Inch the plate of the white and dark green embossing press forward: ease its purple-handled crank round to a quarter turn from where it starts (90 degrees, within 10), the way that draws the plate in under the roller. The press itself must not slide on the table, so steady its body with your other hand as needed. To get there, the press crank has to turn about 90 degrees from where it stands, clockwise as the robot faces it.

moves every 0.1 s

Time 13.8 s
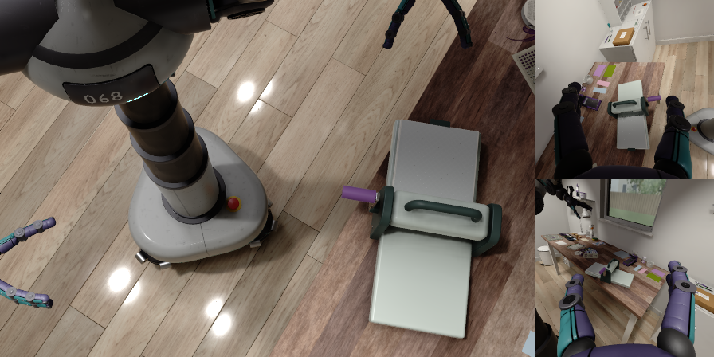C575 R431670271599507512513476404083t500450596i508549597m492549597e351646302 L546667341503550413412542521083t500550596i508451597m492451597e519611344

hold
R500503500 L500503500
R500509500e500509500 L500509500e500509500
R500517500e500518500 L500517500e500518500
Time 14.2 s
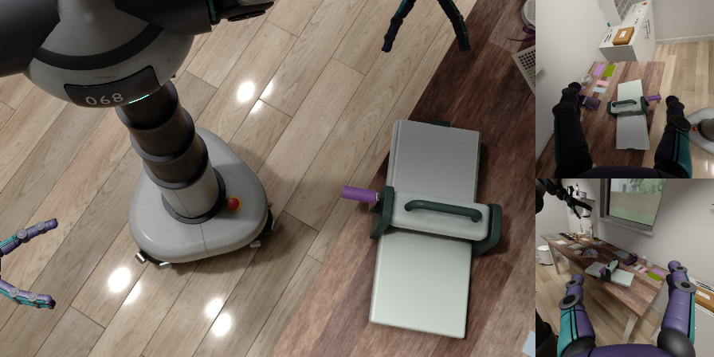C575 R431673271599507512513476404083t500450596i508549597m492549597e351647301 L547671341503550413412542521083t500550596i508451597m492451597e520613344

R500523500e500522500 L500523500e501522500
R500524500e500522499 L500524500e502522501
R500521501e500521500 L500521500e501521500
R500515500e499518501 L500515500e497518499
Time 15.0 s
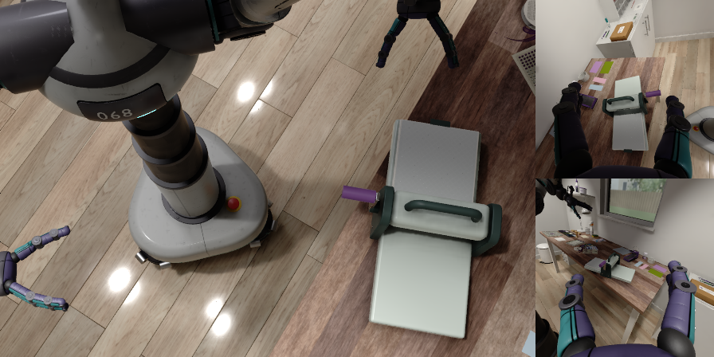C575 R431684271599507512513476404083t500450596i508549597m492549597e351660302 L547681341503550413412542521083t500550596i508451597m492451597e519625344

L500501501
Lt500498500i500502500m500502500
L501501499499497501500t500495500i500505500m500505500
L503503496499493503500t500492500i500508500m500508500
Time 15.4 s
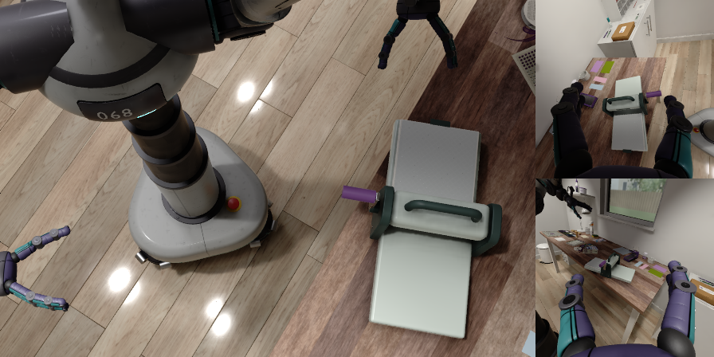C575 R431684271599507512513476404083t500450596i508549597m492549597e351660302 L547682341505549413411541518081t500547596i508454597m492454597e519625344

L507508493498488504500t500495500i500505500m500505500
L510513489497484506500t500496500i500504500m500504500
L513518486497483507500t500498500i500504500m500504500
L514521484497482506500t500498500
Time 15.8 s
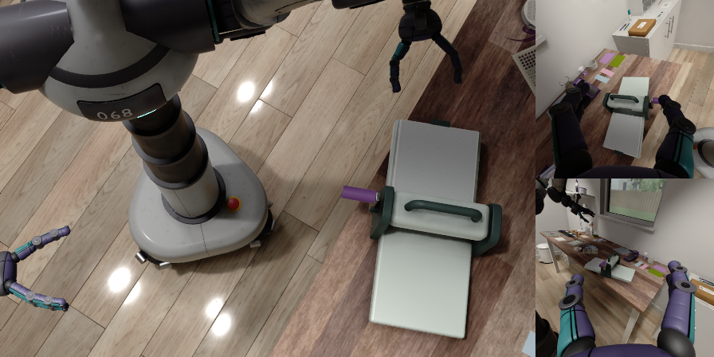C575 R431684271599507512513476404083t500450596i508549597m492549597e351660302 L552688336521547414406533495070t500542596i508460597m492460597e521627341

L513524483497482506500t500497500
L511527482497482507500t500496501i500503501m500503501
L509529480497482507500t500486501i500511501m500511501
L506530479497482506500t500500499i500500499m500500499
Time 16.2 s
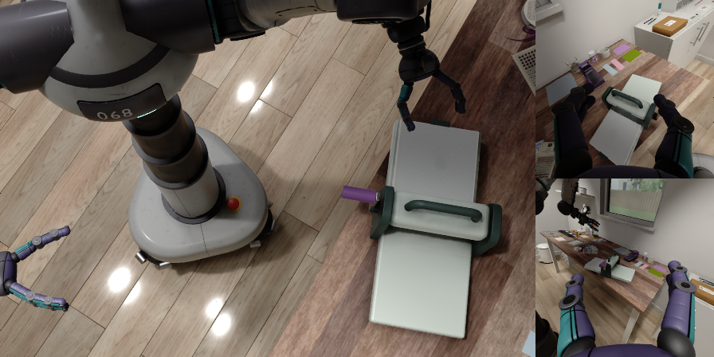C575 R431684271599507512513476404083t500450596i508549597m492549597e351660302 L557700327539547421408523468056t500534597i508466598m492466598e524631338

L502531479496483506500t500495500i500504500m500504500
L498532479496483506500t500506499i500495499m500495499
R500500501 L493532480497482506500
L488531481497482506500
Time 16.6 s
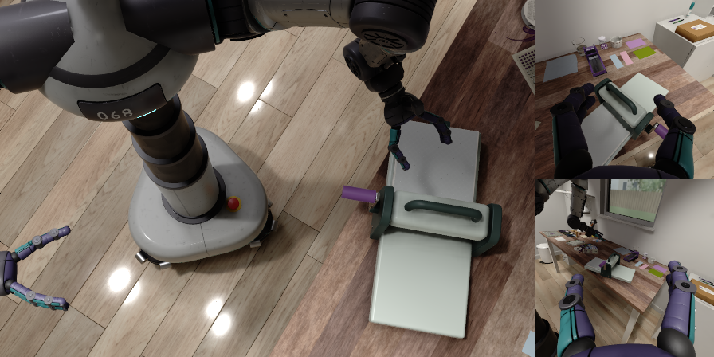C575 R431684271599507512513476404083t500450596i508549597m492549597e351660302 L555714318555547431418513444063t500538596i508463597m492463597e530638336

L483530482497482507500
L480530483497482507500e513530489
L476528485497482507500i500499500m500499500e511534488
L473526487496482506500e509537487
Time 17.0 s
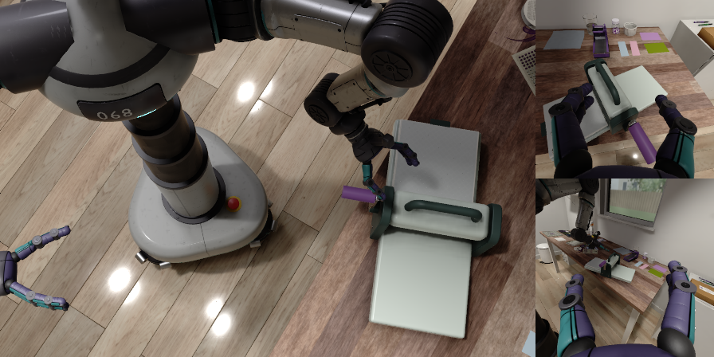C575 R431684271599507512513476404083t500450596i508549597m492549597e351660302 L545727312566551445435502424065t500538596i508462597m492462597e536651332

L470522491496482506500e505536485
L468519494497482507500e498535482
L467517497497482507500
L468514501496482507500
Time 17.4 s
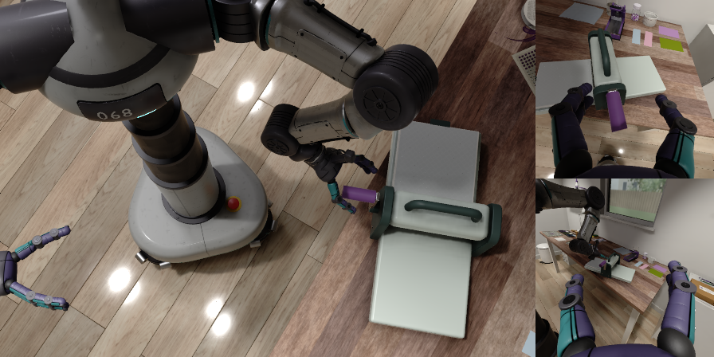C575 R431684271599507512513476404083t500450596i508549597m492549597e351660302 L532736310574555462458493409065t500539596i508462597m492462597e536667325

L470509506496483507500e490522483
L474505510497484507500e487513483
L482501510498487505500e489506487
L490499508498491503500e492502492
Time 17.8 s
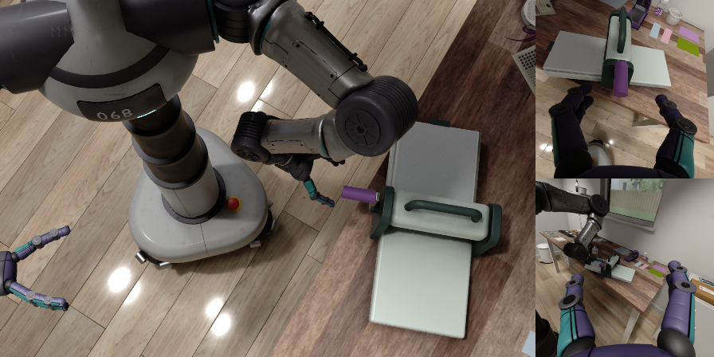C575 R430684271599507512513476404083t500450596i508549597m492549597e351660302 L522737314576560476480487403065t500539596i508462597m492462597e531674318

L496499505499495502500
hold
hold
hold
L505504499t500497500i500503500m500503500e498498498
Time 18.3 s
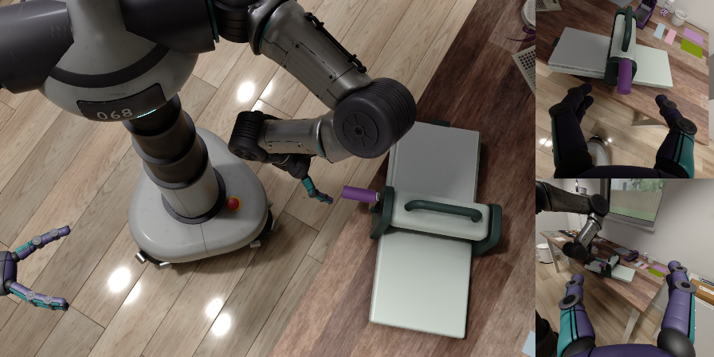C575 R430684271599507512513476404083t500450596i508549597m492549597e351660302 L522737315576561478483486402065t500539596i508462597m492462597e530674317

L510509497t500493500i500507500m500507500e497497497
L515512496t500490500i500510500m500510500e500498500
L518513495t500490500i500512500m500512500
L518513495i500505500m500505500
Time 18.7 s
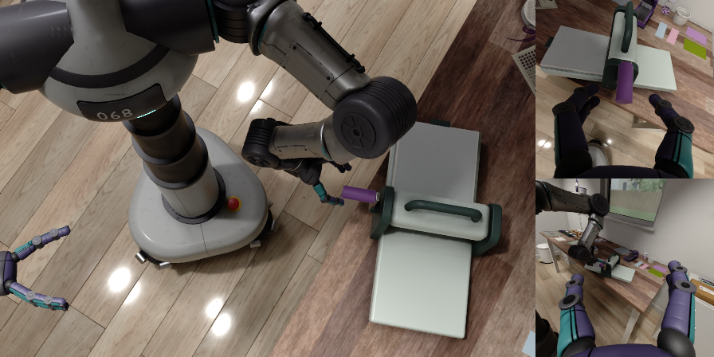C575 R430684271599507512513476404083t500450596i508549597m492549597e351660302 L528742314576561478483486402048t500530596i508470597m492470597e530673318

L516513496t500495500i500505500m500505500
L513511497t500502500i500504500m500504500
L511508497t500489498i500514498m500514498
L508506498t500503500i500502500m500502500
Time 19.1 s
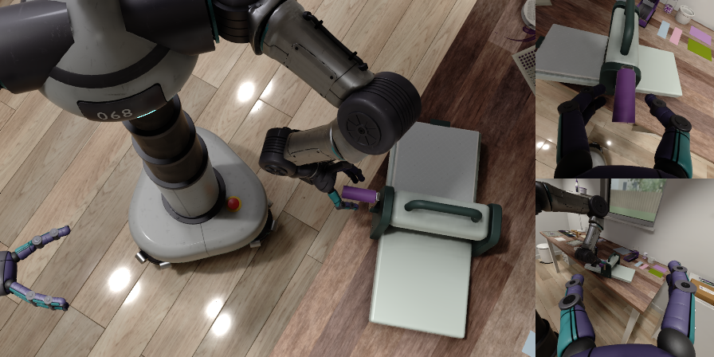C575 R430684271599507512513476404083t500450596i508549597m492549597e351660302 L534747312576561478483486402038t500526596i508477597m492477597e532674319

L505504499t500500499i500503500m500503500
Lt500500501i500502501m500502501
L501500500t500494500i500505500m500505500
Lt500490500
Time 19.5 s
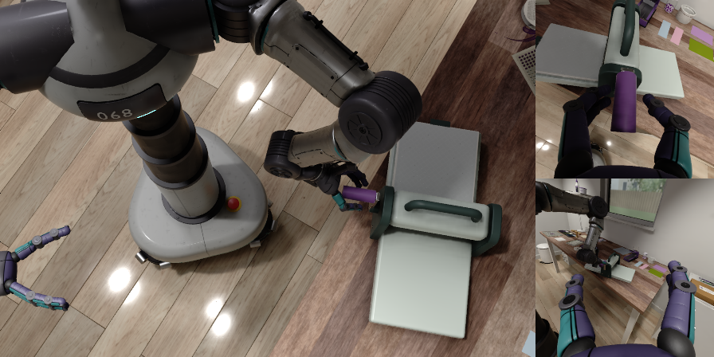C575 R430684271599507512513476404083t500450596i508549597m492549597e351660302 L535748311576561478483486402030t500524596i508482597m492482597e532675320

L500500500t500493499i500505499m500505499
Lt500479492i500517494m500517494
Lt500498500i500502500m500502500
Lt500497499i500502500m500502500
Lt500489496i500508498m500507498
Lt500481492i500514495m500513495
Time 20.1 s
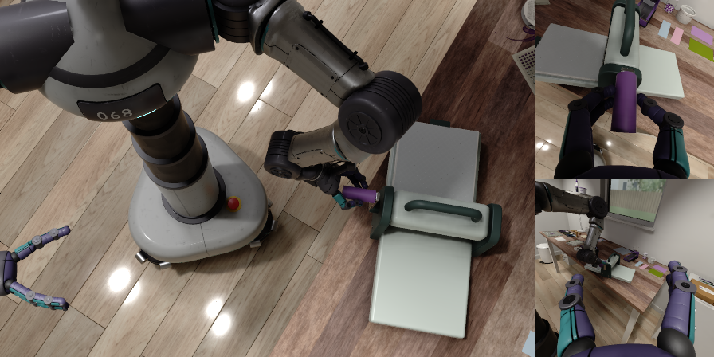C575 R430684271599507512513476404083t500450596i508549597m492549597e351660302 L535748311576561478483486402018t500516595i508486596m492486596e532675320

L500500499502500499500t500483493i500513495m500512495
L499500497505499497500
L498500495508499495500t500487495i500511496m500510496
L498501492511500494500t500489496i500509497m500509497
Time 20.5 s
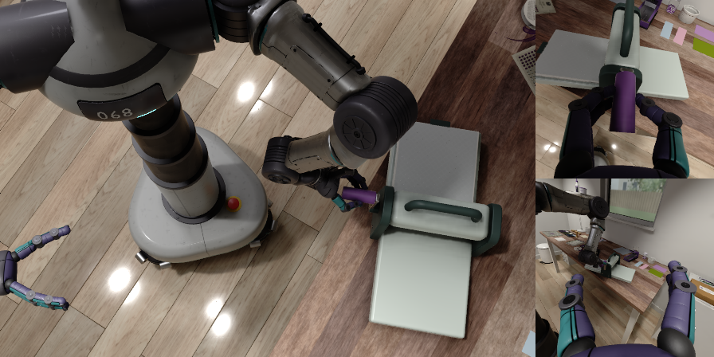C575 R431684271599507512513476404083t500450596i508549597m492549597e351660302 L535748310579559483483494402016t500514595i508486596m492487596e530675317

L498501491514500492500t500491497m500508497
L498502491516501491500
L498503490516501491500t500492497
L498503490516501491500i500509497m500507498
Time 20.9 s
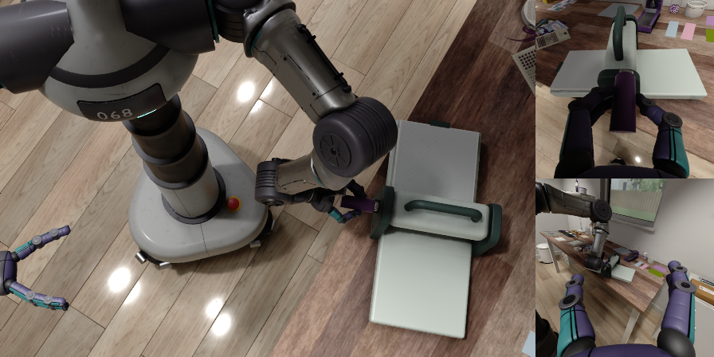C575 R430684271599507512513476404083t500450596i508549597m492549597e351660302 L534749307586551494483518403017t500515595i508486596m492487596e523678311

L498504491516502491500
L498505491516502491500
L498505491516502491500
L498506492516503492500
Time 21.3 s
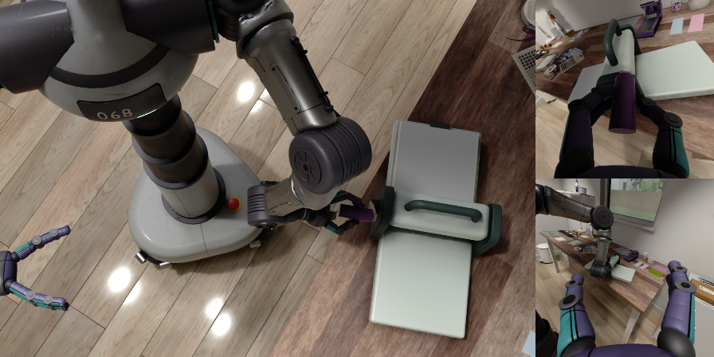C575 R430684271599507512513476404083t500450596i508549597m492549597e351660302 L534751303592540502484540410017t500515595i508486596m492487596e515683307

L498506493516503492500
L498506493516504492500
L498507493516504492500
L498508494516504492500
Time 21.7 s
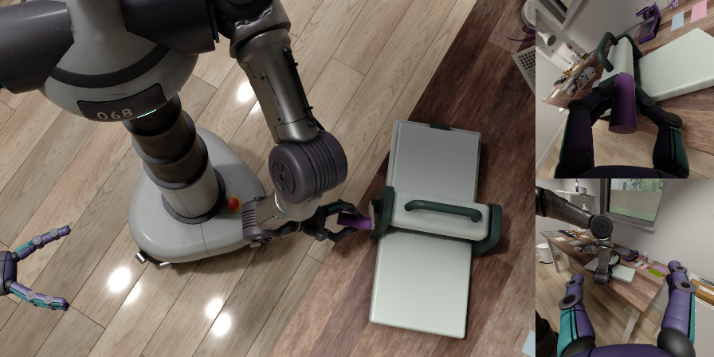C575 R431684271599507512513476404083t500450596i508549597m492549597e351660302 L533754300596526505487565425017t500515595i508486596m492487596e508690306

L498508494516505493500
L499508495516505493500
L499508496516506493500
L499509496516506493500
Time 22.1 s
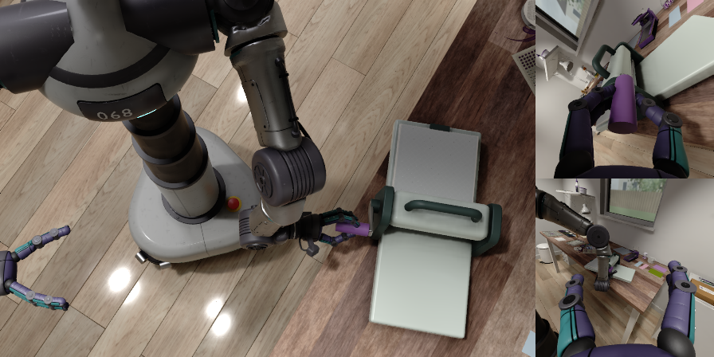C575 R430684271599507512513476404083t500450596i508549597m492549597e351660302 L533757297599514503490582444017t500515595i508486596m492487596e502698307

L499510497516506494500
L499509497516506495500t500493498
L499509498516506495500
L500509499516506495500
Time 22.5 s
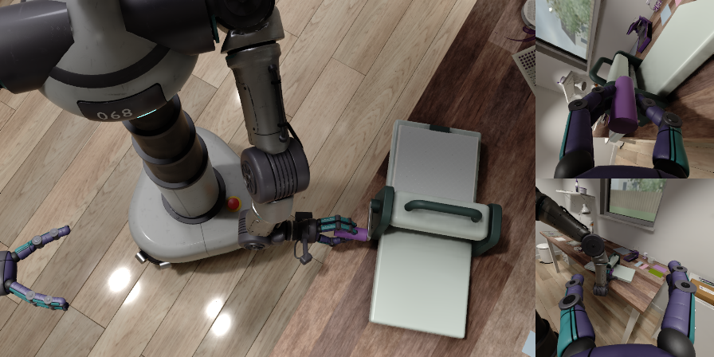C575 R430684271599507512513476404083t500450596i508549597m492549597e351660302 L532761296600505496494594466017t500515595i508486596m492487596e498705309

L500509499515506496500
L500508499513505497500t500493498i500507498m500506498
L500505500510504498500t500494498
L500503500507503498500
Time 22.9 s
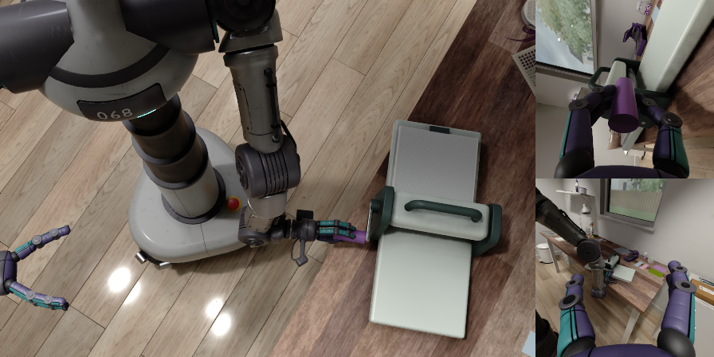C575 R430684271599507512513476404083t500450596i508549597m492549597e351660302 L532764296599501490497599484017t500515596i508486596m492487596e495710312

L500502500
hold
hold
L499500500t500496499i500505498m500504499
L498500500t500499500i500502500m500501500
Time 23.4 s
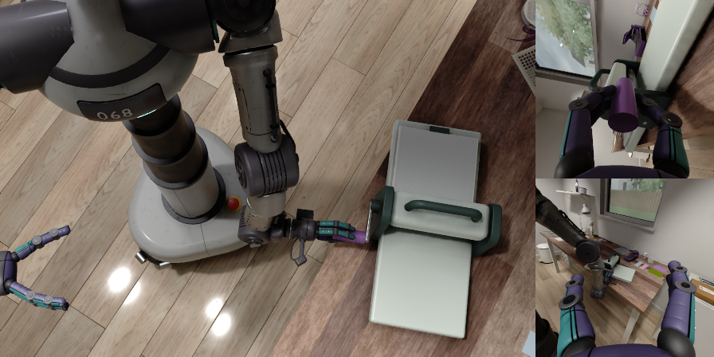C575 R431684271599507512513476404083t500450596i508549597m492549597e351660302 L532765296599500488498599488017t500515596i508486597m492486596e495710313

L495500500t500501500i500499500m500499500
L492500501
L487500502t500501500i500499500
L483499502501500501500t500501500i500499500m500500499
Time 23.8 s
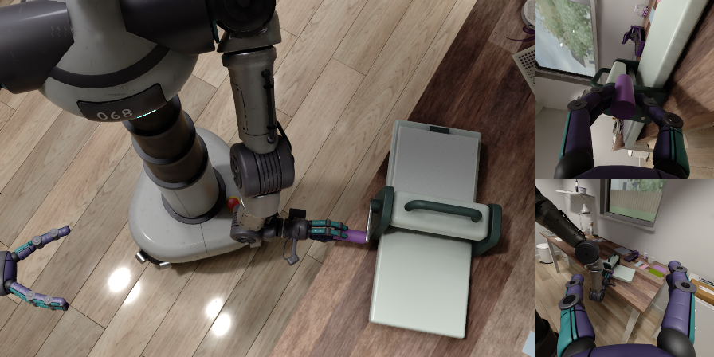C575 R430684271599507512513476404083t500450596i508549597m492549597e351660302 L528765296599500488498599488020t500516596i508485597m492484597e493711313

L478497503501500503500t500503500i500497500m500498500
L473495503500500506500t500507500i500493500m500493500
L471490503501500509500t500510500i500489500m500490501
L471485503501500511500t500512500i500488500m500488500
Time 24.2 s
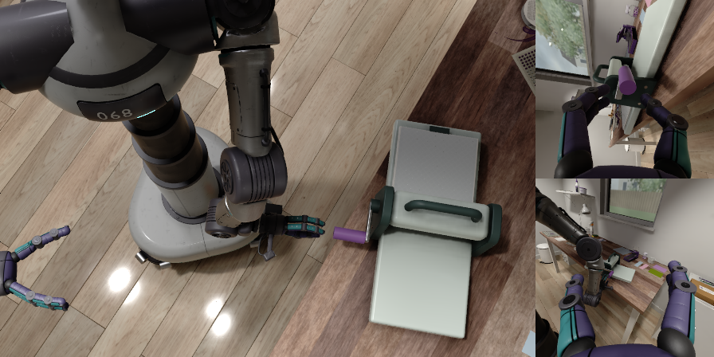C575 R430684271599507512513476404083t500450596i508549597m492549597e351660302 L516762298599511488487599490034t500524596i508478597m492478597e490705308

L474479503501500512500t500512500i500487500m500487500
L478475502501500512500t500512500i500487500m500487500
L483474502501500512500t500512500i500487500m500487500e502465487
L487476502501500512500t500513500i500488500m500487500e499464489
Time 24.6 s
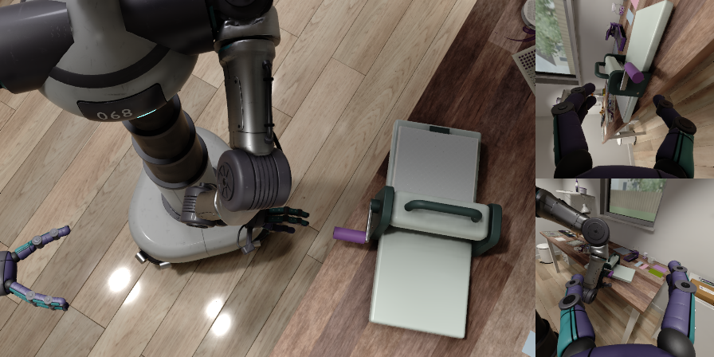C575 R430684271599507512513476404083t500450596i508549597m492549597e351660302 L507751299595529488470595492063t500538596i508463597m492463597e491691302

L491481501501500510500t500513500i500488500m500488500e500471493
L494487501501500507500t500510500i500490500m500490500
L498493501501499504500
L500498500m500497500
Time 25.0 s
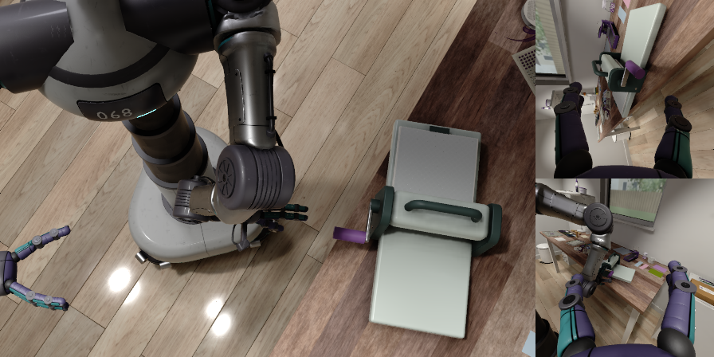C575 R430684271599507512513476404083t500450596i508549597m492549597e351659302 L505747299592538489461592493083t500549596i508451597m492451597e492682300

L500500500500500500500i500499500
hold
hold
hold
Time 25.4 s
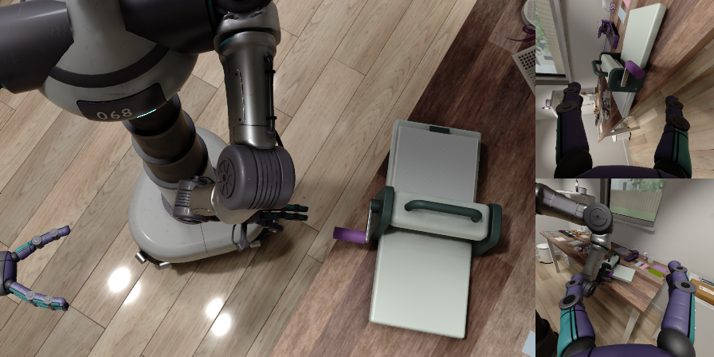C575 R430684271599507512513476404083t500450596i508549597m492549597e351659302 L505747299592538489461592493083t500550596i508450597m492451597e492682300

hold
hold
hold
hold
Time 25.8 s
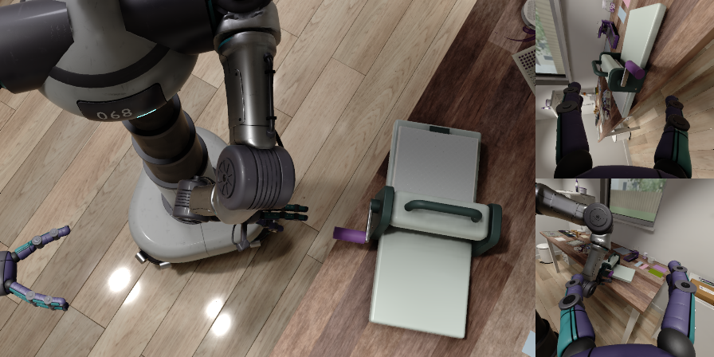C575 R430684271599507512513476404083t500450596i508549597m492549597e351659302 L505747299592538489461592493083t500550596i508450597m492451597e492682300

done
